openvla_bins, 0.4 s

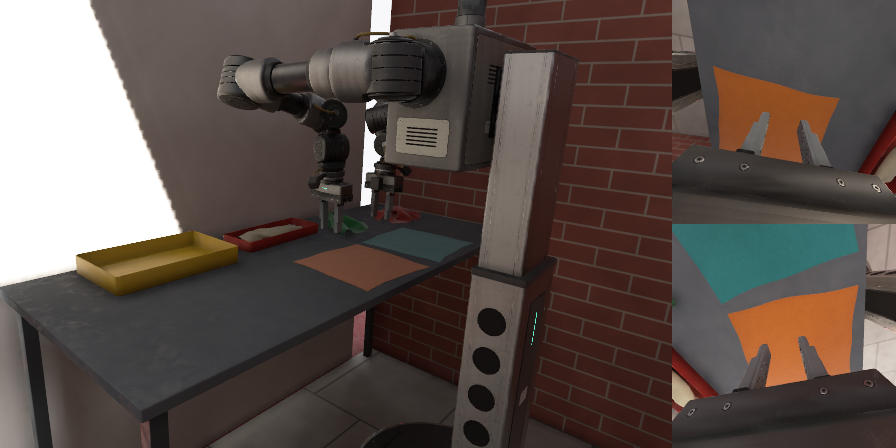R 135 -30 1414, -8 98 20, 72 20 -66, 40. L -13 5 1253, -1 96 29, -72 -20 66, 40. Base. Camera 448, 4 -97 -25

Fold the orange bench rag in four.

132 155 132 129 128 127 85 132 155 135 127 128 129 85 128 128 128
